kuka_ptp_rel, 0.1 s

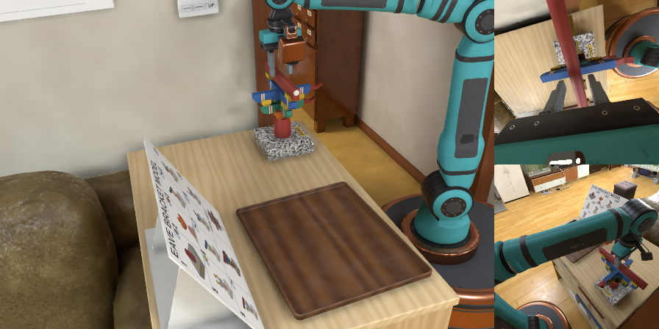R joints 21 -4 89 0 95 -108, 571 -194 253, 0 0 -100, -100 4 0, 43. Camera 1067 1052 764, -24 -82 -53, -95 32 -6

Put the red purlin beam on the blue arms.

PTP_REL {A1 -0.01, A2 -0.25, A3 -1.57, A4 0.00, A5 1.82, A6 0.00}
